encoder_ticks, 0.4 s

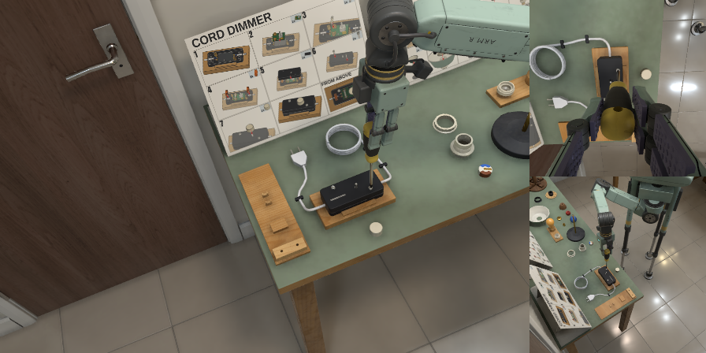R joints 93 111 -68 106 -62 100 160, 591 -232 240, 5 4 -100, -65 76 0, 31. Torso joints 582. Base. Camera 437 365 966, 35 -48 -80, -91 -40 -15
3104,3314,1275,3249,1346,3188,3867,31,582,0,0,2048

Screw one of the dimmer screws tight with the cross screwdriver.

3063,3266,1298,3216,1324,3256,3449,0,584,0,0,2048
